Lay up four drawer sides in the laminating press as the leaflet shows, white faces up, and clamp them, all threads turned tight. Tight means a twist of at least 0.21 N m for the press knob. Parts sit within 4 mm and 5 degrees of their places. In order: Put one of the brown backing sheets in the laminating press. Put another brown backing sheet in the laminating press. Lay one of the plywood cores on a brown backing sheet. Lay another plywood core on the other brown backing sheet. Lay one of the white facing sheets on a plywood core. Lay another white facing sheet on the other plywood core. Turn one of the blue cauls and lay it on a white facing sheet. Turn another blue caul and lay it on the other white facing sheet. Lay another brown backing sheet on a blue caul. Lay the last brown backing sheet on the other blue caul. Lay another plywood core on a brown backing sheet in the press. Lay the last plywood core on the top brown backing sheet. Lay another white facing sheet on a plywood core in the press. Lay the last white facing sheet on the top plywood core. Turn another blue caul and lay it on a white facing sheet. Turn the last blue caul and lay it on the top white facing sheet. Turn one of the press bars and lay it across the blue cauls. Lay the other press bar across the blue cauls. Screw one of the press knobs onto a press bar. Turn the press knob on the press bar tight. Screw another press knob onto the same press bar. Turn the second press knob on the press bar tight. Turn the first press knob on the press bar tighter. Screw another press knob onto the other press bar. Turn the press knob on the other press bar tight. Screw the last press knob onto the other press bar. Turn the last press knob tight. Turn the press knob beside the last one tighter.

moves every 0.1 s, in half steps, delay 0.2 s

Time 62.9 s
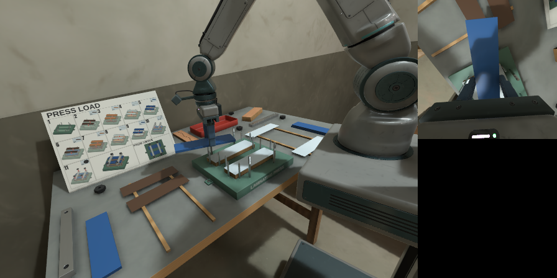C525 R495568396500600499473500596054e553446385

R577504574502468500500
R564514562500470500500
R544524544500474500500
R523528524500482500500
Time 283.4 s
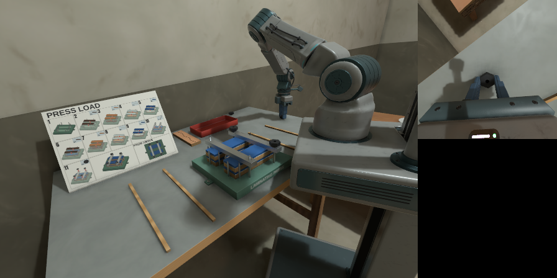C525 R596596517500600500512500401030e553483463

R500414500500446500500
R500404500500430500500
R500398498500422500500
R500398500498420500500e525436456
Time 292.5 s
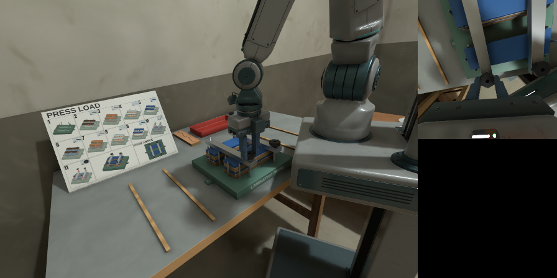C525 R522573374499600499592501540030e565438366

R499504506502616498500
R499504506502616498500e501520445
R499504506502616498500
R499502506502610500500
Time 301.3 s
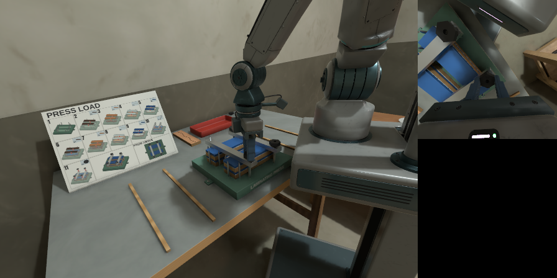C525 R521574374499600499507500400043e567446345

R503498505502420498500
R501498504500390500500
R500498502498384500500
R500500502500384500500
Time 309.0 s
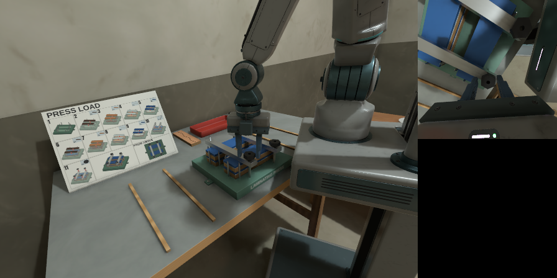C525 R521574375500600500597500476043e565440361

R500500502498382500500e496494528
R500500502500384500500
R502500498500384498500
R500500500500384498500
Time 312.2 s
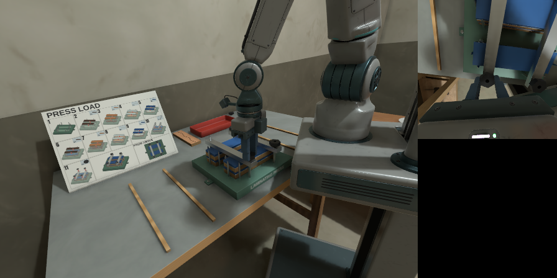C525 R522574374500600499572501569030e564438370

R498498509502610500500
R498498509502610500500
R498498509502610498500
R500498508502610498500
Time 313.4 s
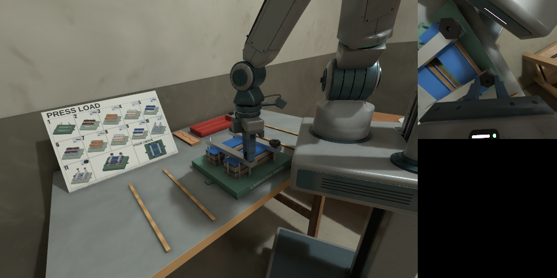C525 R521574374499600499507499400030e567445346

hold
R500500502500500500500
hold
hold
hold
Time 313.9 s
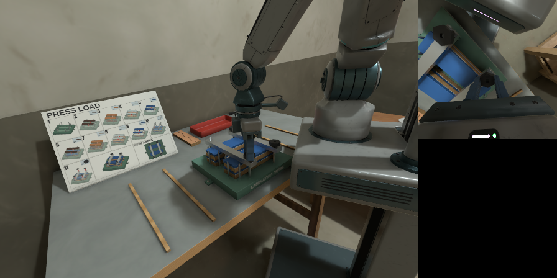C525 R521574374499600499500499400030e567446344

R500500500
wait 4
R500500500500500500513
hold
hold
hold
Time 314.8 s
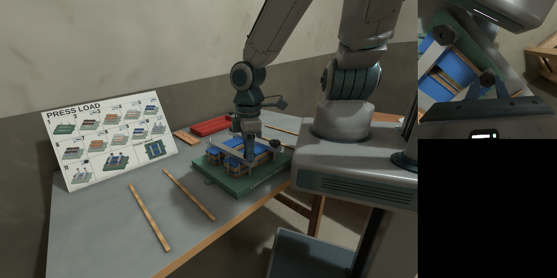C525 R521574374499600499500499400043e567447344

R500498502502482500500
R501498504502440500500
R501498504500406498500
R501498504500392498500
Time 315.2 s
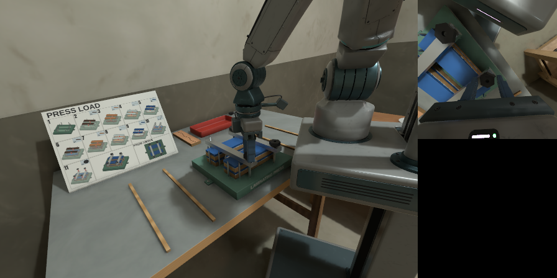C525 R521574374500600500509500400043e567446344

R500498502500390500500
R502500500500390500500
R502500500498390500500
R500500500500390498500
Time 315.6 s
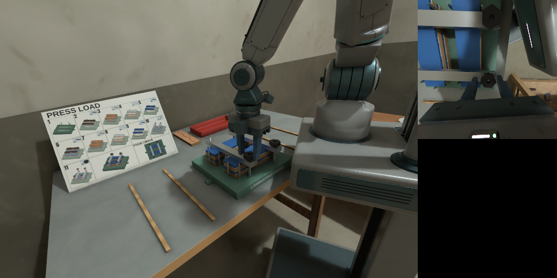C525 R521574375500600500575501434043e566442354

R500500500500392498500
R500500500500392500500
R500500500498390500500
R502500502498390500500e497494525
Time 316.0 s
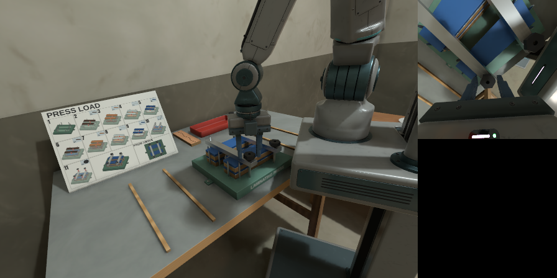C525 R521574375500600500600500507043e564439363

R500500500500390500500
R500500500500390498500
R500498500500390498500
R500500500500392500500
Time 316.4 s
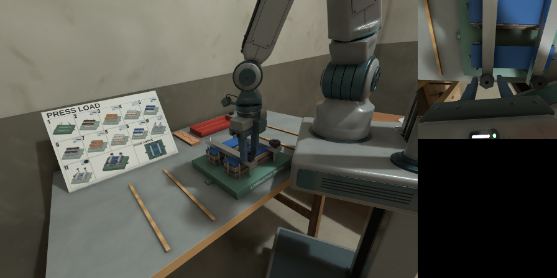C525 R521574375499600500565500576043e564438369

R500500500500410500500
R500500500500452500500
hold
R502500500500500500500
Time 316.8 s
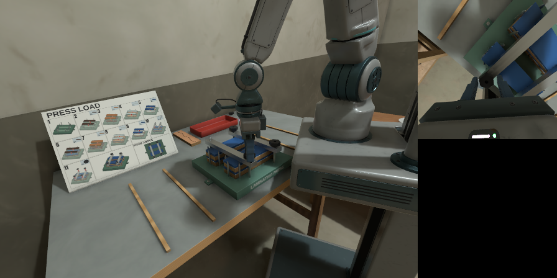C525 R521574375500600500503500600043e563438374

hold
hold
R500500500500500500473
hold
hold
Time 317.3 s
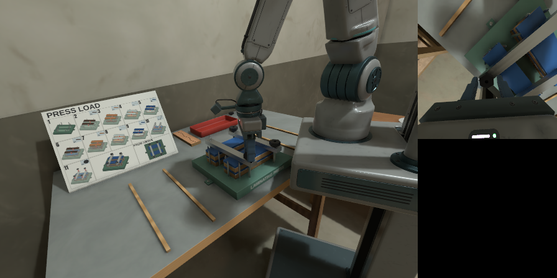C525 R521574375500600500501500600043e563437374

R499500504
R499500504500506500500
R499500504500540500500
R499500504500580500500
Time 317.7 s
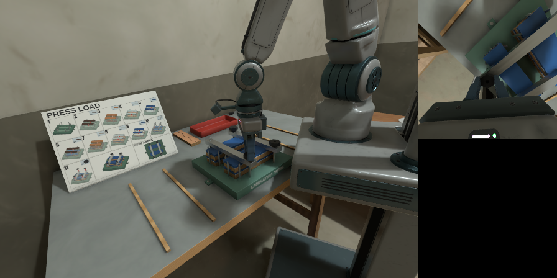C525 R521574374500600500501500600030e563437374

R499500504500604500500
R499500504500612500500
R499500504502612500500
R499498504502612500500e507506466
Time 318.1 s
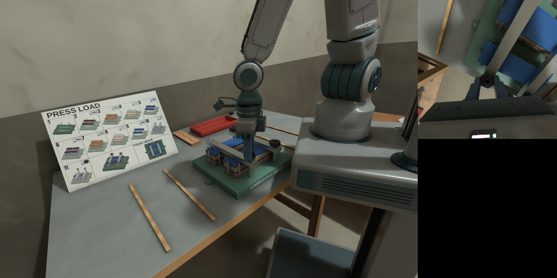C525 R521574374500600500545500589030e563438372

R499498504502612500500
R499498504502612500500
R499498504502612500500
R499498504502612500500
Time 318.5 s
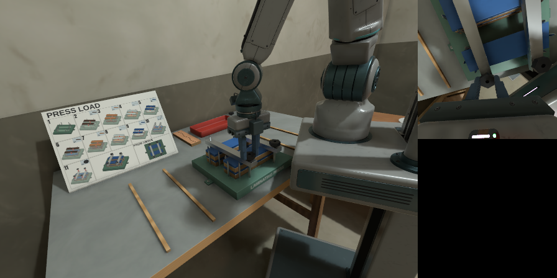C525 R521574374500600499595500531030e564439366

R499498504502612500500e506512452
R499498504502612500500
R499498504502612500500
R499498504502612500500
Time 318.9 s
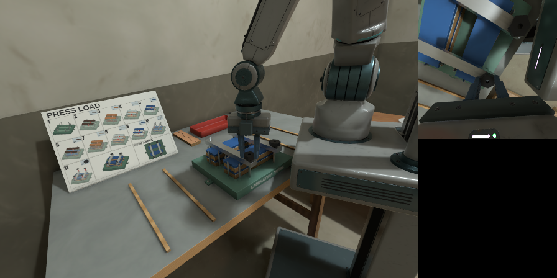C525 R521574374500600499589500455030e565440359

R499498504502612500500
R499498504502608500500
R499498504502574500500
hold
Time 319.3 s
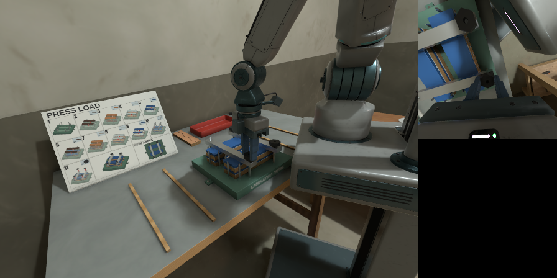C525 R522574374499600499531499405030e567444350

hold
hold
R500500502500500500500
hold
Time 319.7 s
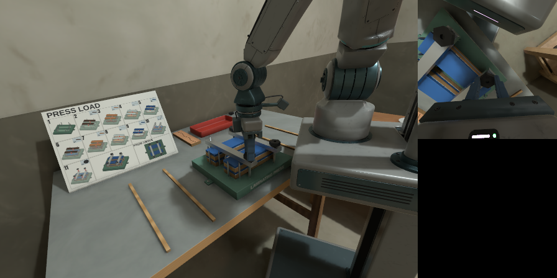C525 R522574374499600499500499400030e567446345

hold
hold
R500500500
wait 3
R500500500500500500540
R500500500500500500540
R500500500500500500540
R500500502500500500533
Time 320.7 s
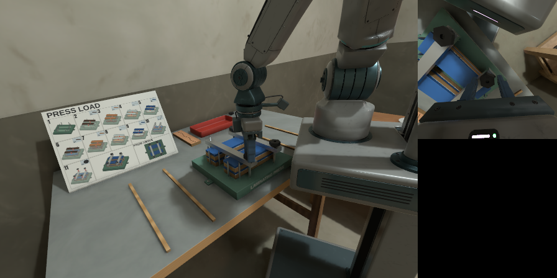C525 R522574374499600499500499400060e567446345

hold
hold
R500496500
R500482502502500500500
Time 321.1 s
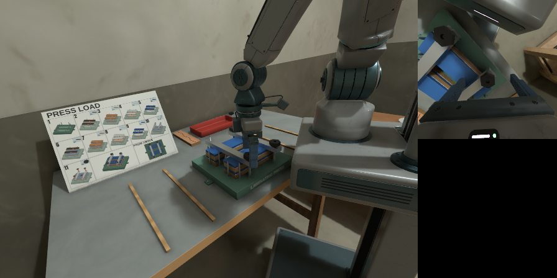C525 R522574374499600499500499400104e567446345

R500470508502498498500
R501468535500484498500
R502474567500470500500
R502486596500460500500
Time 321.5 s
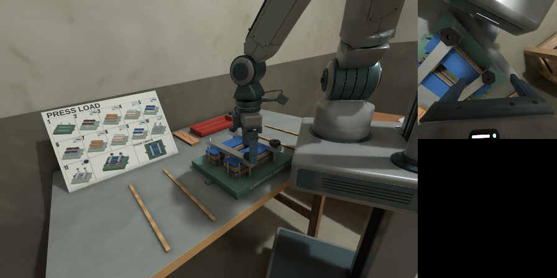C525 R522570375500600500501500400104e570445345

R504494605500454500500
R503500610500450500500
R503500612500450500500
R504500614500450500500
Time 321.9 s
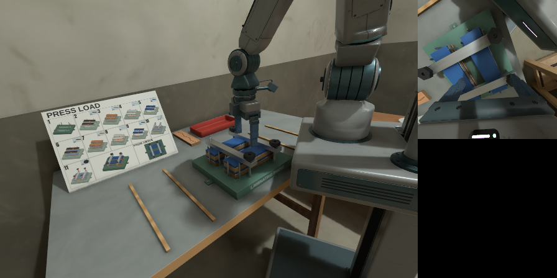C525 R522567395500600500531500405104e566440359

R503500612502450500500
R503500612502450500500
R503500612500450500500
R503500612500452500500
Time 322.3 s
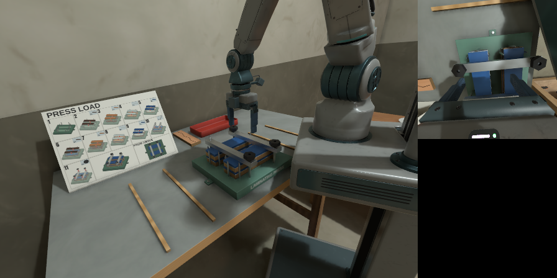C525 R523567418500600500562500422104e558439374

R503500612500452500500
R503500612500450500500
R503500612500450500500
R504500614500450502500
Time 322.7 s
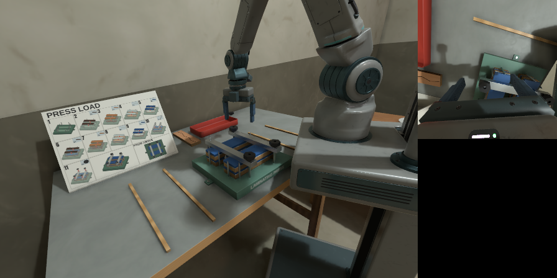C525 R523567441500600500585500448104e550442388

R503500612500450502500e476524571
R503500612500450500500
R503500612500450500500
R503500612500452502500
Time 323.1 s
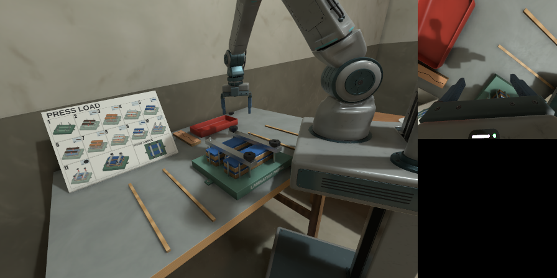C525 R524567464500600499598500481104e545446404

R506500613502452502500
R503500612502450500500
R501500610500450500500
R503500612500450502500
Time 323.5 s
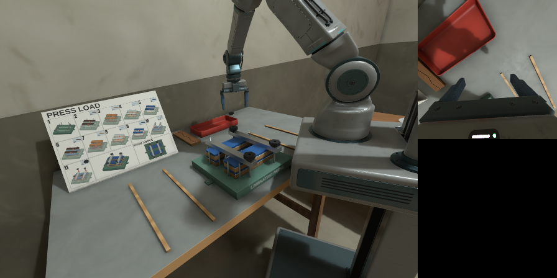C525 R524567488500600500599500516104e542453420

R504500614500452502500
R503500612500452502500
R503502612500450500500
R503500612502450502500e512564577
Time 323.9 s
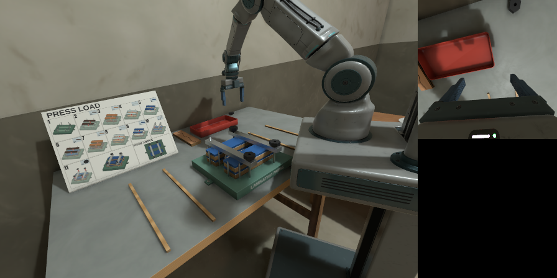C525 R525567511500600499587500550104e543461436

R503502612502452502500
R502506608500450502500
R503516602500450500500
R503536581502450502500
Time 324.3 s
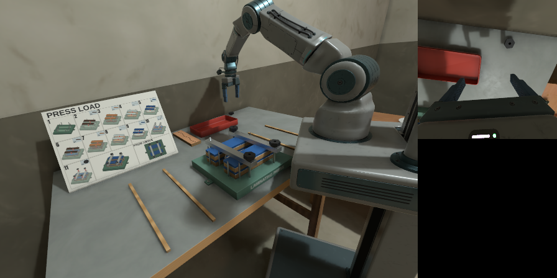C525 R525567534500600500564500577104e546475453

R499558555502450502500
R500570529502456502500
R498574511500464502500
R498560502500474500500
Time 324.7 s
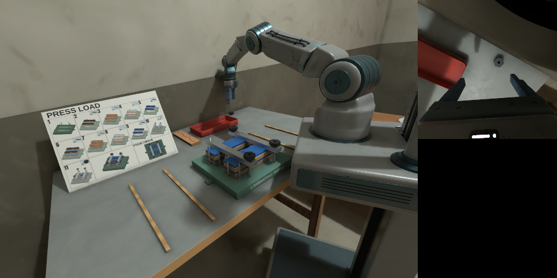C525 R526576549500600500532500595104e551493467

R500540500502482500500
R498520500
R500506498
hold
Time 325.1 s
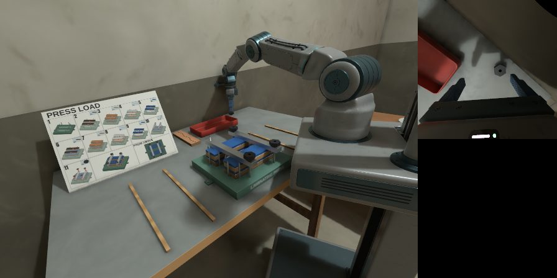C525 R526587550500600500515500599104e551501470

hold
R497512505
R493528508
R493540508
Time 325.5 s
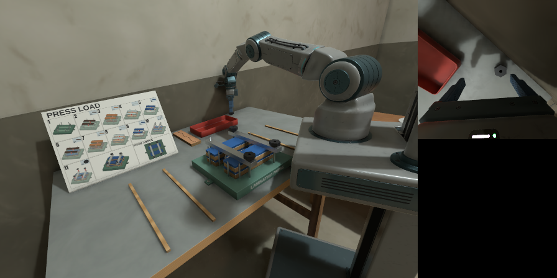C525 R526587549500600500516500599104e551501470

R495538507
R498532502
R500524500
R500512500
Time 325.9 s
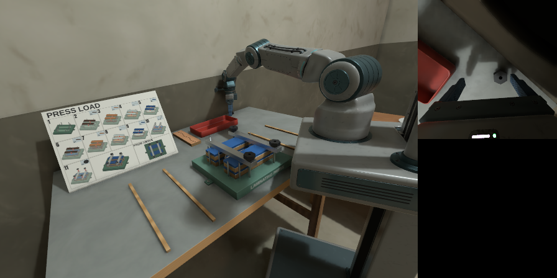C525 R524595551500600500516500599104e551508472

hold
hold
R500500500500500500460
R500500500500500500460
R500500500500500500460
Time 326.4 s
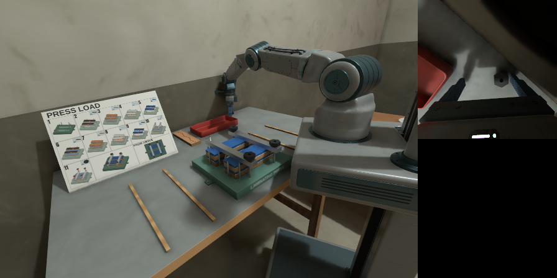C525 R524597551500600500516500599104e551510472

R500500500500500500460
R500500500500500500460
R500500500500500500485
R500496500
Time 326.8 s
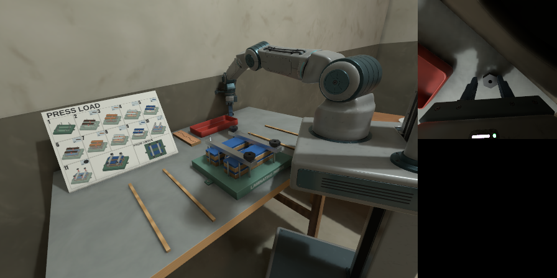C525 R524597551500600500516500599031e551510472

R500482500
R500464500
R500438500
R500416500
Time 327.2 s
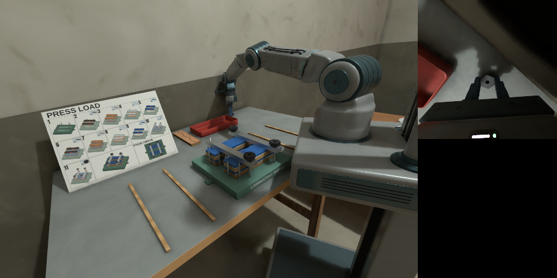C525 R524596551500600500516500599030e551509472

R500398500
R500392498498498500500
R497396486498494500500
R492408471500488500500e493430467
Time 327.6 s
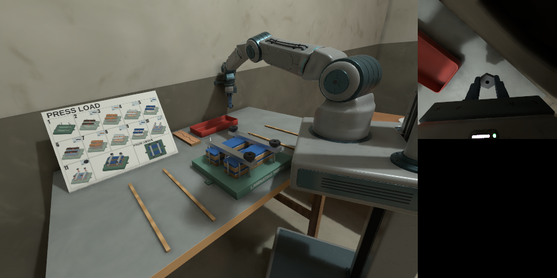C525 R524580551500600501516499599030e552500470

R485432450500480500500e484420452
R482460434500474500500e485420448
R485482432500474498500
R485492432500474498500
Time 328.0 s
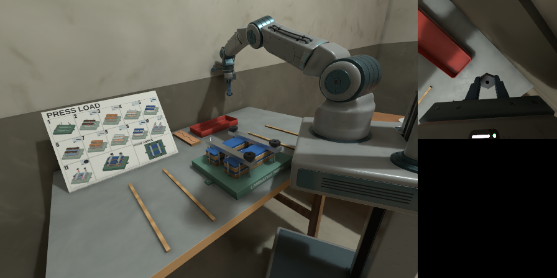C525 R523561545499600500507500600030e551486464

R484498434498474500500
R482500434498472500500
R484500436500474500500
R484500434500474500500
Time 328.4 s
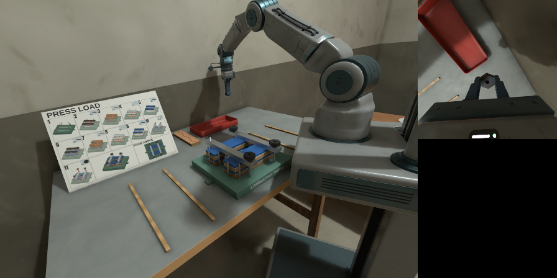C525 R520559531500600500488500599030e550473454

R483500432500474500500
R484498434500474500500
R484498434500474500500
R484498434500474500500
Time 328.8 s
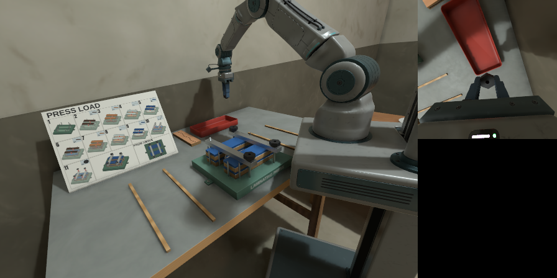C525 R516559518500600500470500595030e550464446

R484500436500472498500
R484500436498474498500
R484500434498474500500
R486498433500474500500
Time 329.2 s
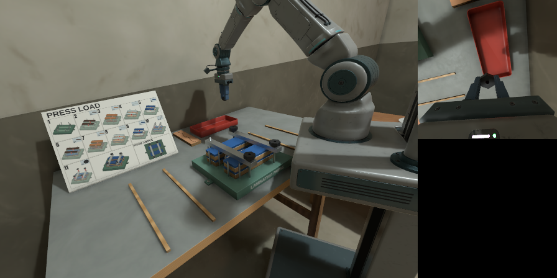C525 R513559504500600501452499588030e551457438

R486498433500474500500
R484500436500474500500
R484500436498474500500
R484498436500474500500
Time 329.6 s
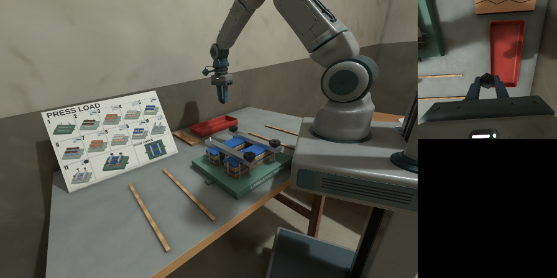C525 R510559491500600500437500577030e553452431

R484500434500474500500e501482465
R484500434500474500500
R484500434498474500500
R484498436500472500500
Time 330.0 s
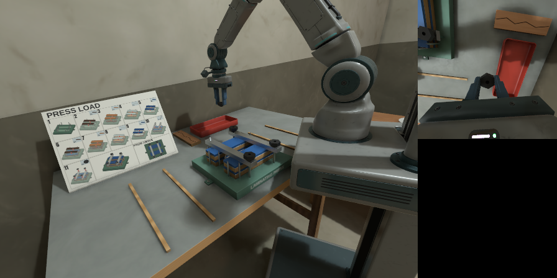C525 R507559477500600500423500564030e554448425

R484498436500474500500
R484500434500474500500
R486500433498474500500
R484500436498474500500
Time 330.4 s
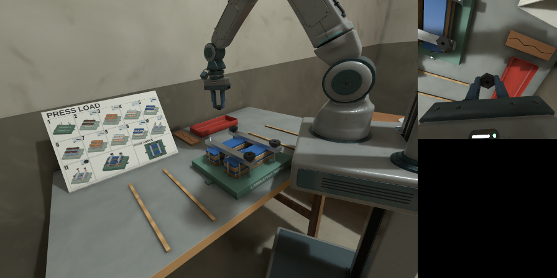C525 R503559464500600500412500548030e555445419

R484500436500474500500
R484500434500474500500
R484498434500474500500
R484500434500474500500
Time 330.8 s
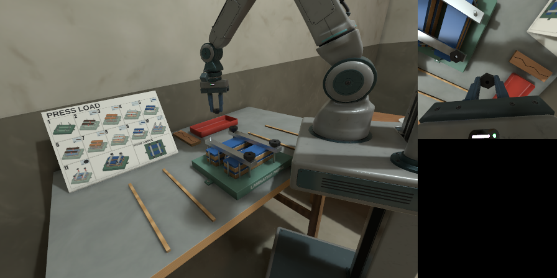C525 R500559450500600500405500531030e556443414

R484500436500474500500
R484500436500472500500
R484498436498472500500
R484500434498474500500
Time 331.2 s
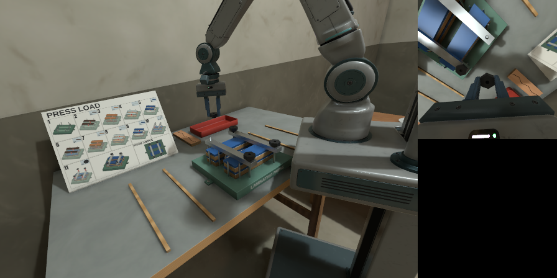C525 R497559437500600500401500513030e556441409

R484500434500474500500
R487500437500474500500
R489500449500480500500
R490500463500486500500
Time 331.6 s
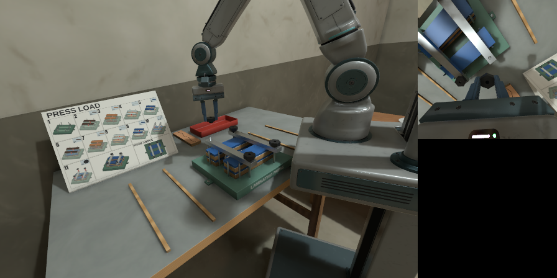C525 R494559423500600500400500493030e556441406

R494498481500492500500
hold
R500500500
hold
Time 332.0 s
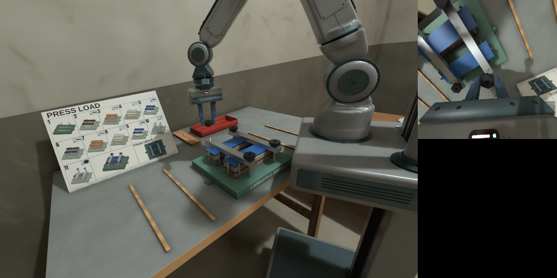C525 R492559415500600500402500482030e555441403

R500500500
hold
hold
hold
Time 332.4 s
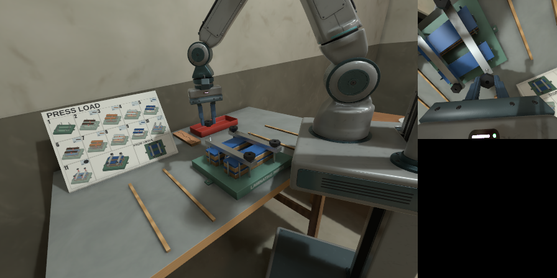C525 R492559415500600500402500482030e555441403

R500512500
R502524500
R502536500
R500540500
R500536500
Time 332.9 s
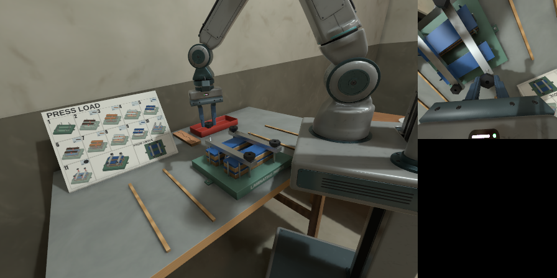C525 R492562415500600500402500482030e554441404

R502528500
R502514500
hold
hold
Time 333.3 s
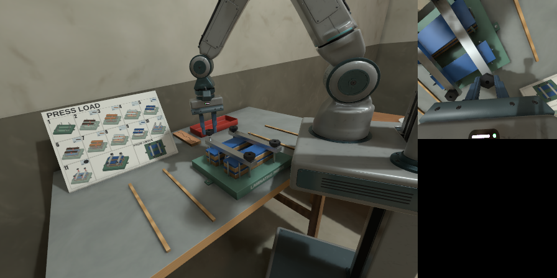C525 R492569415500600500402500482030e549444406

R498504500
R498510498
R500514498
R500514500
